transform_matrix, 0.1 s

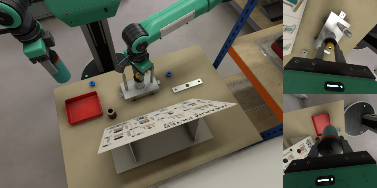R 452 -172 288, 0 -1 -100, -100 0 0, 57. L 493 108 123, 0 0 -100, -93 -35 0, 29. Base. Camera 888 -3 745, -44 13 -89, 34 94 -3
right matrix: 0.001 -1.000 -0.001 0.452 -1.000 -0.001 -0.006 -0.172 0.006 0.001 -1.000 0.288; gripper: 0.057
left matrix: 0.355 -0.935 0.004 0.493 -0.935 -0.355 0.000 0.108 0.002 -0.003 -1.000 0.123; gripper: 0.029
base: 0.000 0.000 0.000

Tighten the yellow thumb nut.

right gripper: 0.047
left matrix: 0.348 -0.937 0.010 0.494 -0.937 -0.348 0.002 0.108 0.001 -0.010 -1.000 0.123; gripper: 0.040
